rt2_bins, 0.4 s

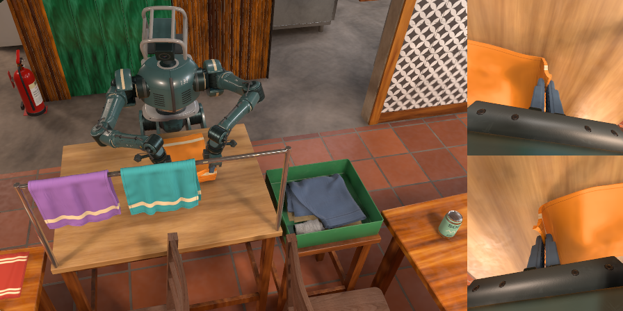R 538 -91 896, -6 13 -99, -100 -1 6, 4. L 530 107 895, -7 -12 -99, 100 0 -7, 5. Base. Camera 1833 -113 2242, -70 17 -69, 22 97 1

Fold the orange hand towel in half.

0 108 128 140 129 118 128 255 109 129 140 129 118 128 255 128 128 128
